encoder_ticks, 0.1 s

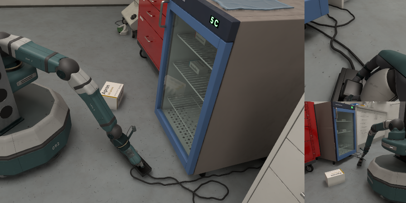R joints 84 89 59 -4 53, 163 -686 64, 50 -14 -86, -57 -80 -20, 13, tips 12 31 124, 14 73 124, 6 45 63. Torso joints 87. Camera -607 -1025 1103, 74 30 -61, 43 -90 9
3009,3063,2714,2001,2656,13,12,31,124,14,73,124,6,45,63,87

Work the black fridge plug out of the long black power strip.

3010,3083,2602,2217,2686,0,23,75,99,24,26,102,6,45,62,87
